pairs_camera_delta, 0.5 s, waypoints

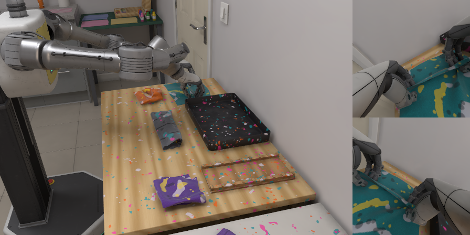R 71 -99 1409, 6 78 63, 97 -19 15, 14, tips 17 41 131, 24 70 134, 7 73 134, -11 72 131. L 46 -170 1536, 12 92 36, -97 19 -15, 17, tips 17 -39 132, 24 -70 134, 7 -73 134, -11 -72 132. Base. Camera 1427, -4 -87 -49

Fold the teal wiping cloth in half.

R: position x=-5 y=+4 z=+1 rotation rx=+0.0 ry=-0.2 rz=+0.4 grip=-8 thumb thumb_x=-1 thumb_y=+5 thumb_z=-1 index index_x=+0 index_y=-4 index_z=-1 middle middle_x=-1 middle_y=-4 middle_z=+0 ring ring_x=+0 ring_y=-5 ring_z=+0 | L: position x=-5 y=+3 z=+2 rotation rx=-0.2 ry=-0.3 rz=+0.3 grip=-8 thumb thumb_x=-1 thumb_y=-5 thumb_z=-1 index index_x=+0 index_y=+3 index_z=-1 middle middle_x=+0 middle_y=+4 middle_z=+0 ring ring_x=+0 ring_y=+4 ring_z=+0 | base forward=+0 left=+0 turn_left=+0.0
